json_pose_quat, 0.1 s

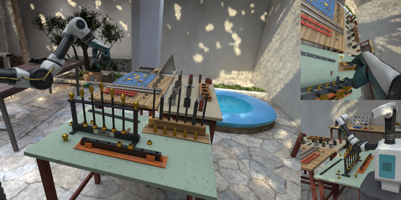R 577 -490 396, -13 -22 -97, 86 -52 0, 28, tips 15 17 124, 15 76 126, 6 44 74, -10 40 66, -22 39 59. Base. Camera -275 -992 585, 90 24 -38, 27 -96 4
{"arm": {"position": [0.577, -0.490, 0.396], "rotation": [0.063, 0.863, 0.488, -0.114], "gripper": 0.028, "thumb": [0.015, 0.017, 0.124], "index": [0.015, 0.076, 0.126], "middle": [0.006, 0.044, 0.074], "ring": [-0.010, 0.040, 0.066], "little": [-0.022, 0.039, 0.059]}, "base": [0.000, 0.000, 0.000]}

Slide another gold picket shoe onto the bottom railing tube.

{"arm": {"position": [0.574, -0.480, 0.373], "rotation": [0.060, 0.874, 0.469, -0.115], "index": [0.014, 0.076, 0.125], "middle": [0.007, 0.044, 0.074], "ring": [-0.010, 0.040, 0.065]}}
